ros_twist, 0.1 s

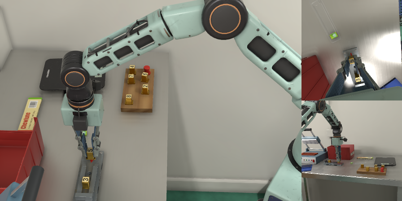R 558 277 955, -1 0 -100, -85 -52 1, 17. Camera -2 787 1829, 42 -60 -68, -83 -56 -1

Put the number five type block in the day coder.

twist: {linear: {x: -0.011, y: 0.023, z: -0.034}, angular: {x: -0.02, y: 0.04, z: 0.04}}
gripper: {position: 0.009}
